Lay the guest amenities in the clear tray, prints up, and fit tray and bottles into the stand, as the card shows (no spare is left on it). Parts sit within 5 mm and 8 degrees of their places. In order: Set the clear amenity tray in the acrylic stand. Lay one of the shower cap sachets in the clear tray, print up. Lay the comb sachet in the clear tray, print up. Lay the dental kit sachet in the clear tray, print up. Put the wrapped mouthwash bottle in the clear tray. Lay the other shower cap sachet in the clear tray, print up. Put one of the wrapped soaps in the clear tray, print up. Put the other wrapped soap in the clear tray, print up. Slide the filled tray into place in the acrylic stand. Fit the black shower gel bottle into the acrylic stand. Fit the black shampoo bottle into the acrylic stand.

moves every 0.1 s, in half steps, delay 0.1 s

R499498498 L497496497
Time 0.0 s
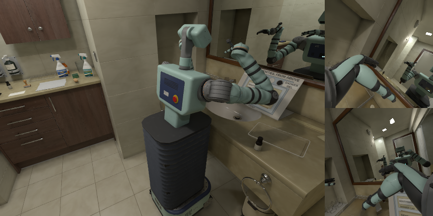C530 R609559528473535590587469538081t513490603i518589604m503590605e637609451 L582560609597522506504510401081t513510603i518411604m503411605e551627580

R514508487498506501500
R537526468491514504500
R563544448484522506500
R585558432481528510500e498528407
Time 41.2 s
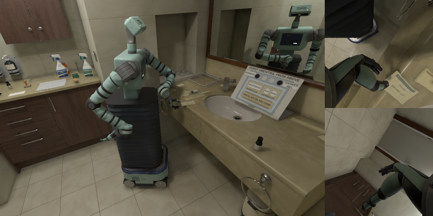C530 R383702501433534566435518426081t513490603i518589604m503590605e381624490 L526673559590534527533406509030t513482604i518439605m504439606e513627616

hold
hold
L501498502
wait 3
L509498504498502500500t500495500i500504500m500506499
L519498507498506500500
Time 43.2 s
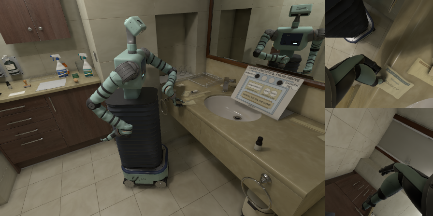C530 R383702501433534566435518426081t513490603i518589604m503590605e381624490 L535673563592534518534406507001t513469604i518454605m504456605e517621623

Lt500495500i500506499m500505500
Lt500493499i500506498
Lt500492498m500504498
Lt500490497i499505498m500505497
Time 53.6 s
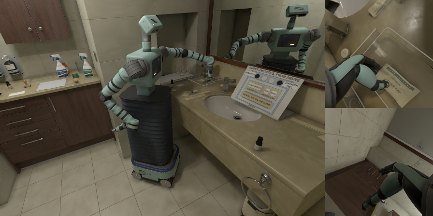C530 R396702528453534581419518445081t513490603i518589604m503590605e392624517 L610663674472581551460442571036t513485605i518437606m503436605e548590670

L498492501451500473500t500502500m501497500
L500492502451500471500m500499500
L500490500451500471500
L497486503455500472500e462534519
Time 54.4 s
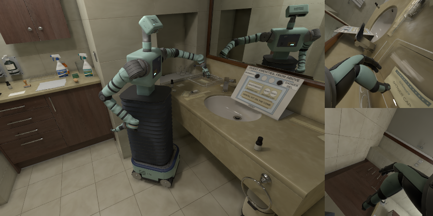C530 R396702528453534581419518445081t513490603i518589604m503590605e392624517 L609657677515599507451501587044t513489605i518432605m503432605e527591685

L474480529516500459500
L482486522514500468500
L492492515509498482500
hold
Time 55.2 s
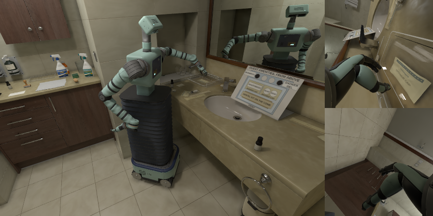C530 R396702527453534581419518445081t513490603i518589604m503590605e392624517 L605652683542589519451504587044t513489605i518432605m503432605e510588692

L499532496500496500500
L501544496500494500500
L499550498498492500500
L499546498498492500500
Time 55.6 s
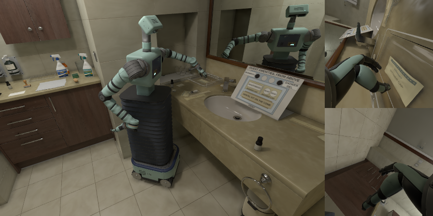C530 R396702527453534581419518445081t513490603i518589604m503590605e392624517 L604661683541589520448504585044t513489605i518432605m503432605e510593692

L499536498500494500500e506522493
L499524498
L499514498
L497506505
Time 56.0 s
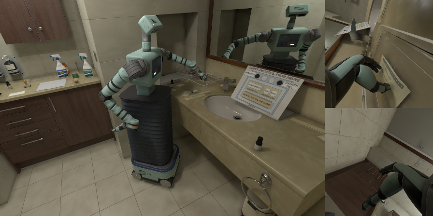C530 R396702528453534581419518445081t513490603i518589604m503590605e392624517 L604669683540589521445505583044t513489605i518432605m503432605e510598690

L493500513502502500500
L489498520500506500500
L487496526500506500500
L485498527500504500500
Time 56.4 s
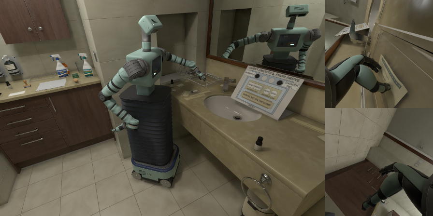C530 R396702527453534581419518445081t513490603i518589604m503590605e392624517 L602669687541589520447505585044t513489605i518432605m503432605e509601690

L485498527500504500500
L485498525500506500500
L487496526502506500500
L490496522502504500500
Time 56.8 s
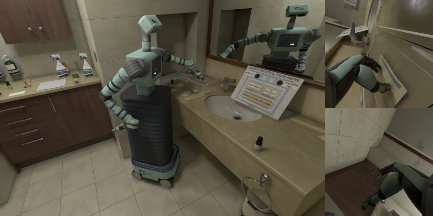C530 R396702528453534581419518445081t513490603i518589604m503590605e392624517 L599669693542589518451505587044t513489605i518432605m503432605e507603690

L492496517
L494490507500502500500
L498478500
L500454498
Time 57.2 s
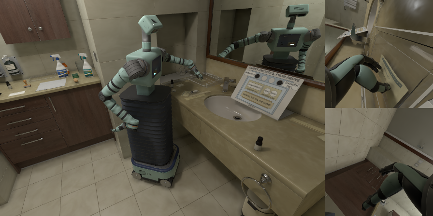C530 R396702528453534581419518445081t513490603i518589604m503590605e392624517 L597668696542589517453505588044t513489605i518432605m503432605e506603690

L501432496502498500500
L501432496
L501444496500498500500
L500468498
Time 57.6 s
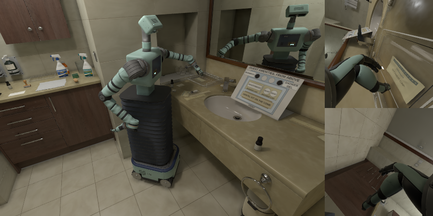C530 R396702527453534581419518445081t513490603i518589604m503590605e392624517 L597655696542589519452504587044t513489605i518432605m503432605e504594693

L502488499
hold
hold
hold
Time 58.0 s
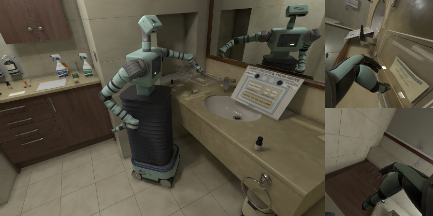C530 R396702528453534581419518445081t513490603i518589604m503590605e392624517 L598653696542589519451504587044t513489605i518432605m503432605e503591693

hold
L499512496
L501530496500502500500
L503544497
L501552496500502500500
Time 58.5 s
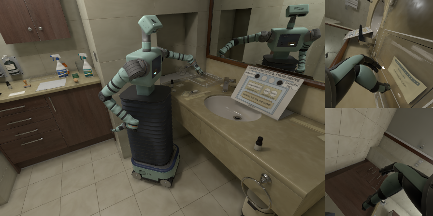C530 R396702527453534581419518445081t513490603i518589604m503590605e392624517 L598656696542589518452505588044t513489605i518432605m503432605e504594692

L501546496500502500500
L500536498
L499524498
L499516498
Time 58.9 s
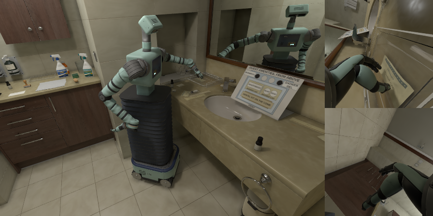C530 R396702528453534581419518445081t513490603i518589604m503590605e392624517 L598667696542589517453505588044t513489605i518432605m503432605e506603690

L501506502500498500500
L502498507500494500500
L501488504
L500476500
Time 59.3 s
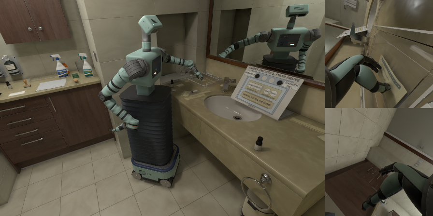C530 R396702527453534581419518445081t513490603i518589604m503590605e392624517 L598669696542589518451505587044t513489605i518432605m503432605e506605689

L500452498
L501432496
L499432496
L499444496502502500500e495456511
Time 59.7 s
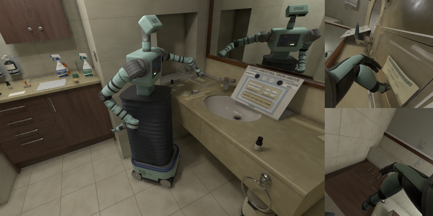C530 R396702528453534581419518445081t513490603i518589604m503590605e392624517 L598660697542589519451505587044t513489605i518432605m503432605e504598692

L501468496
hold
L502496499
hold
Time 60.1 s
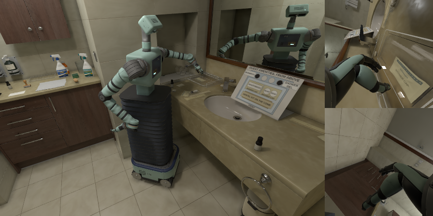C530 R396702527453534581419518445081t513490603i518589604m503590605e392624517 L598653696542589519451504587044t513489605i518432605m503432605e503592693

hold
hold
L499496471500512502500t500495500i500505500m500505500
L500496442500524502500
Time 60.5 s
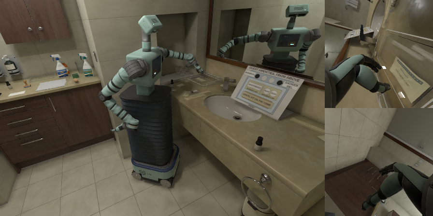C530 R396702528453534581419518445081t513490603i518589604m503590605e392624517 L598653696542589518452504588044t513489605i518432605m503433605e504592693

L501494422501534502500t500495500i500505500m500505500
L501494405501542502500t500499500i500501500m500500501e524500496
L501494397501544502500t500496499i500502500m500501500e528498495
L501494397501544504500t500498500i500502500m500502500e533502492
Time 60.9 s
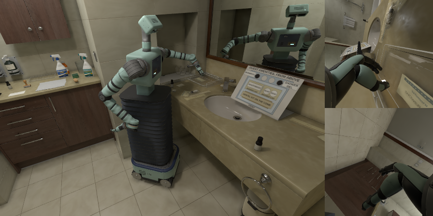C530 R396702528453534581419518445081t513490603i518589604m503590605e392624517 L598652677544590508478502598035t513484605i518437605m503437605e506592692

L503494398501546504500t500497500e542508488
L503492396501546504500t500497500i500502500e549512483
L501492395501546504500t500499500i500501500e552514480
L501492397499546504500t500501500e553518476
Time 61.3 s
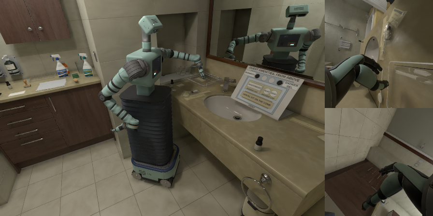C530 R396702528453534581419518445081t513490603i518589604m503590605e392624517 L598651654542591494512501599029t513481604i518440605m503439605e515593690

L503494398499546504500e557520471
L503494398501546502500t500501500
L503492398501546502500
L503492396501544504500
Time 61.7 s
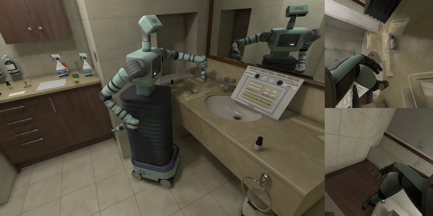C530 R396702527453534581419518445081t513490603i518589604m503590605e392624517 L598651631535592481546500589030t513482604i518440605m503439605e528597684

L503492396501544504500
L503494398501544502500
L503494398500544502500
L503492398501544504500
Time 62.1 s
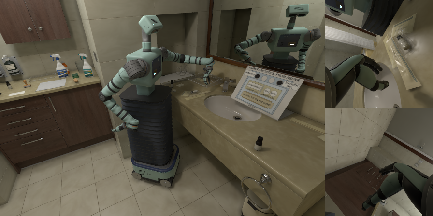C530 R396702527453534581419518445081t513490603i518589604m503590605e392624517 L599650608524593472574501568030t513482604i518440605m503439605e543603671

L501492397501544504500
L501492395501544502500
L503492396502544500500
L502492400501544502500
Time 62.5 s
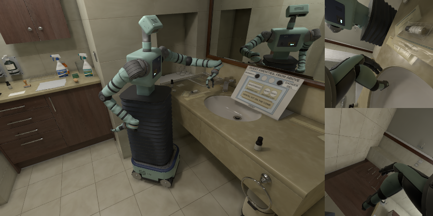C530 R396702527453534581419518445081t513490603i518589604m503590605e392624517 L599649585510594466592504538030t513482604i518440605m503439605e557606651

L500494416501536502500
L500494434500526500500
L498494465500514498500
hold
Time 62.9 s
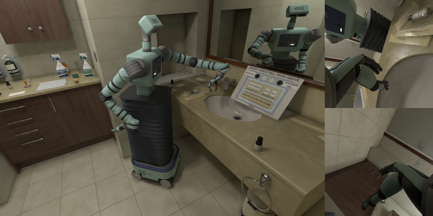C530 R397702527453534581419518445081t513490603i518589604m503590605e392624517 L599648568500594465599505514030t513482604i518440605m503439605e566603628

L498496501500500500500
hold
hold
hold
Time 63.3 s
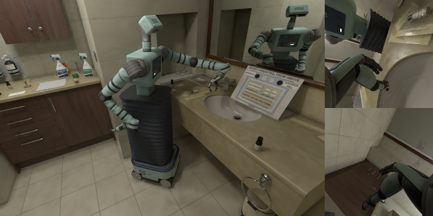C530 R396702527453534581419518445081t513490603i518589604m503590605e392624517 L599648568500594466599505513030t513482604i518440605m503439605e566603626

hold
L498498501
hold
hold
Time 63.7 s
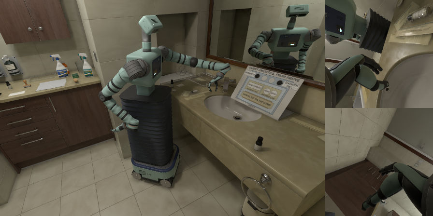C530 R396702527453534581419518445081t513490603i518589604m503590605e392624517 L599648568500594466599505514030t513482604i518440605m503439605e566603627

hold
B498498505
B490492518
B480485535
B473479549
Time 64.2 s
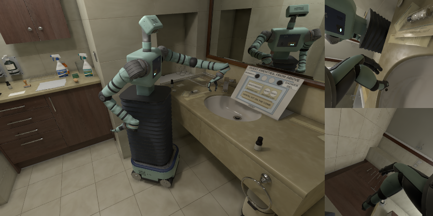C530 R396701525450534580420517443081t513490603i518589604m503590605e390624514 L598649571500594466599505516030t513482604i518440605m503439605e562603629

B469474557
B468474557
B472477551
B479483538
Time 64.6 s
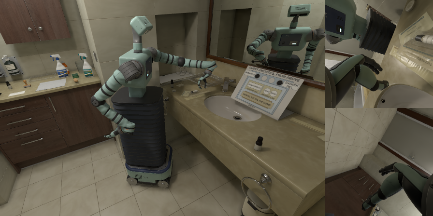C530 R386702508438534571430518431081t513490603i518589604m503590605e384624497 L578648585507594466595504532030t513482604i518440605m503439605e535603638

B489491521
hold
hold
hold
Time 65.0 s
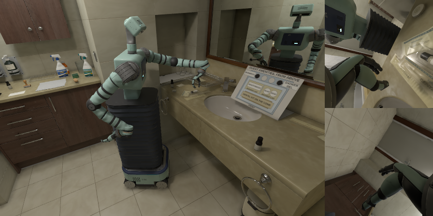C530 R384702499433534566436518426081t513490603i518589604m503590605e383624489 L569648591509594467592504539030t513482604i518440605m503439605e523603639

hold
hold
hold
hold
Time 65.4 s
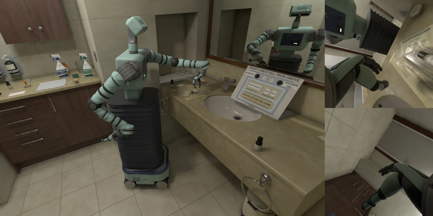C530 R385702500433534566436518426081t513490603i518589604m503590605e383624489 L570648591509594467592505539030t513482604i518440605m503439605e523603640

hold
L501498502
L498498500
L498520500
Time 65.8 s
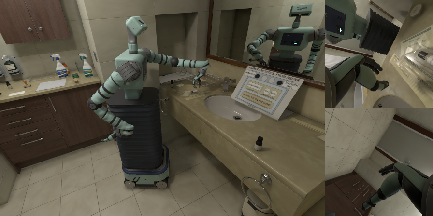C530 R385702500433534566436518426081t513490603i518589604m503590605e383624489 L570649591509594467592505539030t513482604i518440605m503439605e523603640

L500558502
L500558502
L500526500500502498500
hold
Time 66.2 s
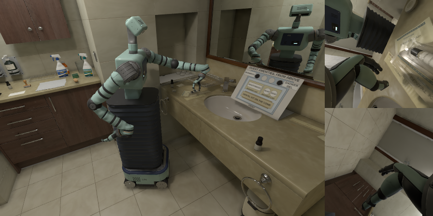C530 R385702500433534566436518426081t513490603i518589604m503590605e383624489 L570658591509594467592505539030t513482604i518440605m503439605e523607636

hold
hold
hold
L498508500
L500522502
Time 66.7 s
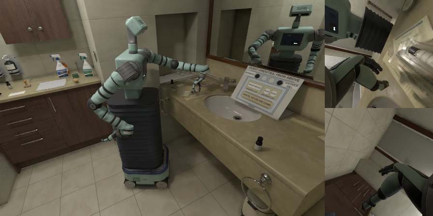C530 R385702500433534566436518426081t513490603i518589604m503590605e383624489 L570659591509594467592504538030t513482604i518440605m503439605e523608636

L500532502
L500536500500500502500
L500532500
L500524500
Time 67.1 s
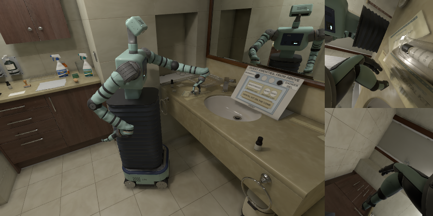C530 R385702500433534566436518426081t513490603i518589604m503590605e383624489 L571666592508594466592506538030t513482604i518440605m503439605e523610632

L500518500
L498512500
L491504494
L481500485
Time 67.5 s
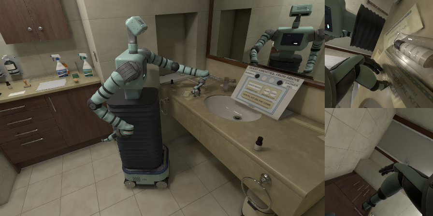C530 R385702500433534566436518426081t513490603i518589604m503590605e383624489 L571671592508594466592506538030t513482604i518440605m503439605e523612629

L473500477
L467500473i500499500
L464500470
L465498469
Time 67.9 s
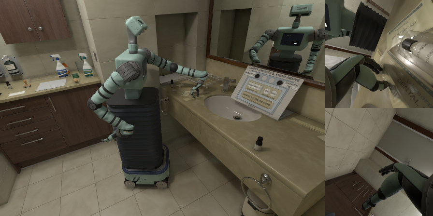C530 R385702500433534566436518426081t513490603i518589604m503590605e383624489 L566671587509594467592505538030t512482604i518440605m503439605e520615633

L465498469
L464498470
L464498470
L466498471t501500500i500498501
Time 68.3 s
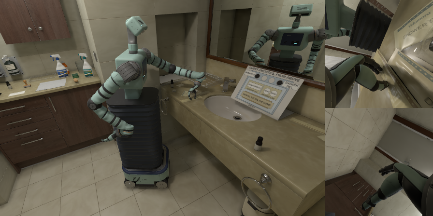C530 R385702500433534566436518426081t513490603i518589604m503590605e383624489 L558671581509594467592505538030t512482604i518440605m503439605e516618637

L471498476
L478496482
L486490488
L491482494500500498500
